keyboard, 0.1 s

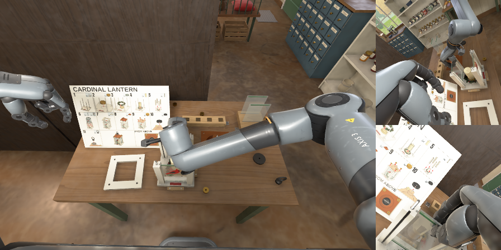R -49 567 372, 0 100 9, 1 -9 100, 0, tips 16 40 123, 24 53 125, 6 53 124, -14 43 56. L -326 328 267, 0 100 0, -87 0 -49, 20, tips 17 -21 123, 26 -72 124, 6 -43 75, -13 -40 67. Base. Head 1 53. Camera 1599, 0 80 60, 100 0 0

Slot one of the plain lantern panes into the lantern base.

R> f2
